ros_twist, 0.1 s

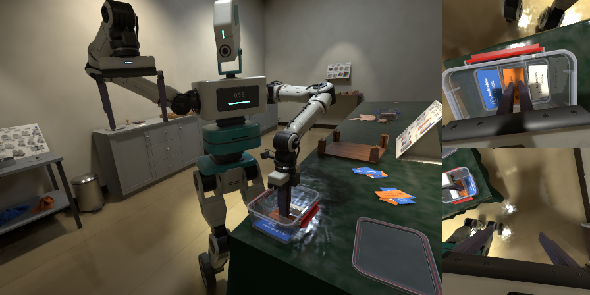R 347 -413 378, 0 0 -100, 0 -100 0, 128. L 472 -10 17, 0 0 -100, -39 92 0, 13. Base. Camera 970 -407 464, -89 33 -30, 37 93 -8

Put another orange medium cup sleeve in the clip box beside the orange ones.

right_twist: {linear: {x: 0.000, y: 0.000, z: 0.000}, angular: {x: 0.00, y: 0.00, z: 0.00}}
right_gripper: {position: 0.128}
left_twist: {linear: {x: -0.010, y: -0.007, z: 0.000}, angular: {x: 0.00, y: 0.00, z: 0.00}}
left_gripper: {position: 0.013}
cmd_vel: {linear: {x: 0.000, y: 0.000}, angular: {z: 0.00}}
